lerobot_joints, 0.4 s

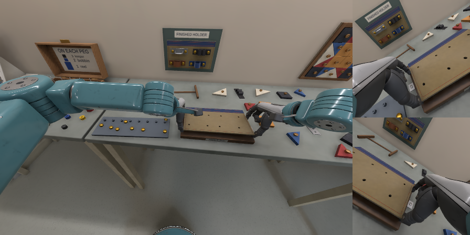R joints 107 70 -93 128 57 -63 72, 525 -249 37, 5 19 -98, 100 -5 4, 47, tips 12 5 123, 15 89 124, 6 44 75. L joints 103 26 -89 117 49 -82 99, 529 11 34, 4 -22 -97, -100 -1 -3, 47, tips 12 -5 124, 15 -90 124, 6 -44 74. Torso joints 177. Base. Head 5 46. Camera 207 7 381, 70 7 -72, 9 -100 0
{"right_j1.pos": 106.7, "right_j2.pos": 70.4, "right_j3.pos": -92.9, "right_j4.pos": 128.2, "right_j5.pos": 57.5, "right_j6.pos": -62.7, "right_j7.pos": 72.5, "right_grip.pos": 49, "right_thumb_x.pos": 12.0, "right_thumb_y.pos": 4.6, "right_thumb_z.pos": 123.5, "right_index_x.pos": 15.2, "right_index_y.pos": 89.3, "right_index_z.pos": 124.1, "right_middle_x.pos": 6.1, "right_middle_y.pos": 43.9, "right_middle_z.pos": 74.5, "left_j1.pos": 102.5, "left_j2.pos": 25.8, "left_j3.pos": -89.2, "left_j4.pos": 116.9, "left_j5.pos": 48.5, "left_j6.pos": -81.6, "left_j7.pos": 98.8, "left_grip.pos": 49, "left_thumb_x.pos": 12.1, "left_thumb_y.pos": -4.6, "left_thumb_z.pos": 123.5, "left_index_x.pos": 14.9, "left_index_y.pos": -89.8, "left_index_z.pos": 124.1, "left_middle_x.pos": 6.4, "left_middle_y.pos": -43.7, "left_middle_z.pos": 74.3, "t1.pos": 177.5, "forward.pos": 0.0, "left.pos": 0.0, "turn_left.pos": 0.0, "pan.pos": 5.4, "tilt.pos": 45.7}

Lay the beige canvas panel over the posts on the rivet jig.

{"right_j1.pos": 106.8, "right_j2.pos": 70.3, "right_j3.pos": -92.9, "right_j4.pos": 128.3, "right_j5.pos": 57.7, "right_j6.pos": -62.5, "right_j7.pos": 72.2, "right_grip.pos": 48, "right_thumb_x.pos": 14.0, "right_thumb_y.pos": 4.6, "right_thumb_z.pos": 122.5, "right_index_x.pos": 16.8, "right_index_y.pos": 87.7, "right_index_z.pos": 124.7, "right_middle_x.pos": 6.1, "right_middle_y.pos": 44.0, "right_middle_z.pos": 74.5, "left_j1.pos": 102.5, "left_j2.pos": 25.7, "left_j3.pos": -89.3, "left_j4.pos": 117.0, "left_j5.pos": 48.2, "left_j6.pos": -81.3, "left_j7.pos": 98.7, "left_grip.pos": 48, "left_thumb_x.pos": 13.1, "left_thumb_y.pos": -5.4, "left_thumb_z.pos": 123.9, "left_index_x.pos": 16.8, "left_index_y.pos": -89.4, "left_index_z.pos": 124.5, "left_middle_x.pos": 6.4, "left_middle_y.pos": -43.9, "left_middle_z.pos": 74.1, "t1.pos": 177.4, "forward.pos": 0.1, "left.pos": 0.0, "turn_left.pos": 0.0, "pan.pos": 5.3, "tilt.pos": 45.7}
